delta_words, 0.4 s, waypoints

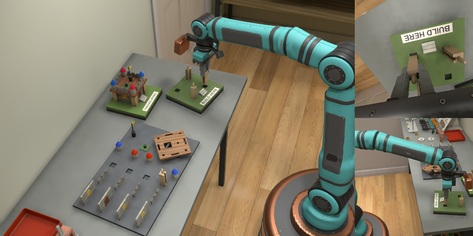R 66 1108 1364, 0 100 0, -58 0 -82, 18. Camera 1214, -3 71 70, 100 4 0

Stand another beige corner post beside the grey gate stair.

R down 3 near 1 close 18
